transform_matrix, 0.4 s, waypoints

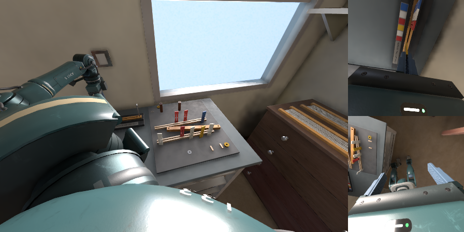R 390 -145 473, 0 0 -100, 0 -100 0, 110. L 162 703 179, -1 0 -100, 52 86 -1, 3. Base. Head 47 42. Camera 86 61 549, 51 54 -67, 73 -68 0
right matrix: 1.000 0.000 0.000 0.390 0.000 -1.000 0.001 -0.145 0.000 -0.001 -1.000 0.473; gripper: 0.110
left matrix: -0.856 0.516 -0.006 0.162 0.516 0.856 -0.004 0.703 0.003 -0.007 -1.000 0.179; gripper: 0.003
base: 0.000 0.000 0.000
head: 0.821 0.734

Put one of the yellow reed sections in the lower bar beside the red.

right matrix: 1.000 0.000 0.000 0.390 0.000 -1.000 0.000 -0.145 0.000 0.000 -1.000 0.473
left matrix: -0.857 0.516 -0.008 0.129 0.516 0.857 0.001 0.729 0.007 -0.004 -1.000 0.141; gripper: 0.000
